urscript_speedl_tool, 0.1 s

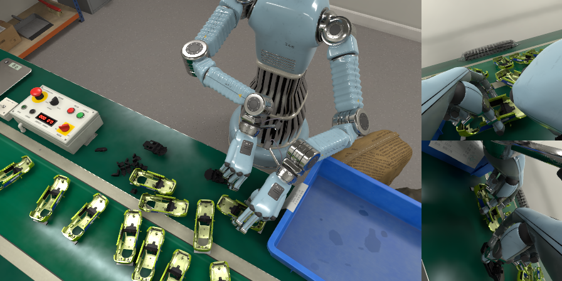R 54 855 450, -35 92 17, -15 12 -98, 0, tips 19 73 127, 16 108 127, 6 63 81, -9 63 64, -21 62 55. L 83 863 337, -40 90 16, 47 5 88, 50, tips 16 -54 128, 25 -120 128, 7 -120 128, -10 -64 58, -22 -63 51. Camera 898, -1 82 57, 100 1 0

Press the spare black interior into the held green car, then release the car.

speedl(in_tool([-0.033, -0.014, -0.052, -0.14, 0.64, 0.04]), a=5) # right
rq_move(255) # right
set_thumb([0.000, 0.000, 0.000]) # right
set_index([0.000, 0.000, 0.000]) # right
set_middle([0.000, 0.000, 0.000]) # right
set_ring([0.001, -0.001, 0.010]) # right
set_little([0.000, 0.000, 0.000]) # right
speedl(in_tool([0.000, 0.000, 0.000, 0.00, 0.00, 0.00]), a=5) # left
rq_move(173) # left
set_thumb([0.000, 0.000, 0.000]) # left
set_index([0.000, 0.000, 0.000]) # left
set_middle([0.000, 0.000, 0.000]) # left
set_ring([0.000, 0.000, 0.000]) # left
set_little([0.000, 0.000, 0.000]) # left
